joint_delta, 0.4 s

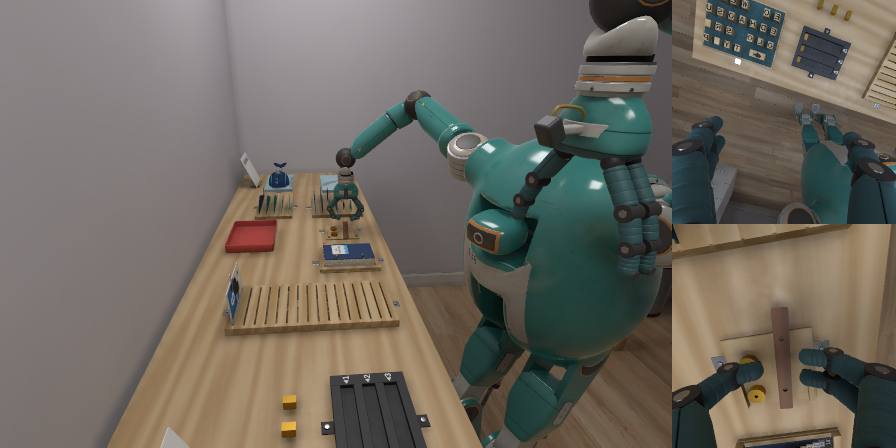R joints 78 120 -108 98 -66 51 3, 236 -633 39, -1 3 -100, -94 35 2, 34, tips 0 -28 129, 12 22 131, -12 23 131. L joints 11 140 27 104 -36 94 -57, 328 292 407, 0 0 -100, 0 -100 0, 126, tips 0 75 145, 12 -74 147, -12 -74 147. Torso joints 466. Base. Camera 707 560 580, -31 -86 -40, -94 34 0

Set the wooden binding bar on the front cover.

R489487488488501479491494t500505500i500499500m500500500 B500500500
